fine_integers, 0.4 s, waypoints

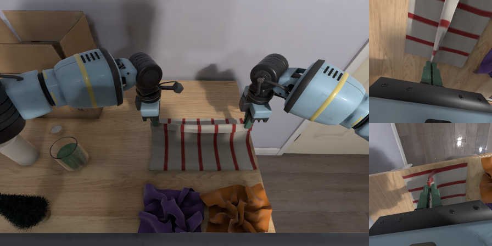R 552 -214 863, 0 -1 -100, -100 -4 0, 7. L 558 98 863, 0 -1 -100, -100 -4 0, 2. Base. Head 0 51. Camera 171 0 1345, 62 0 -78, 0 -100 0
55171,-21427,86300,22583,-21710,92,670,55832,9827,86342,22629,-21760,137,200,0,0,0,-8,8988

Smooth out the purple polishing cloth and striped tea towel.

55692,-21423,85468,22575,-21718,104,571,56445,9825,85539,22642,-21749,151,0,13,3,-2,-5,8989
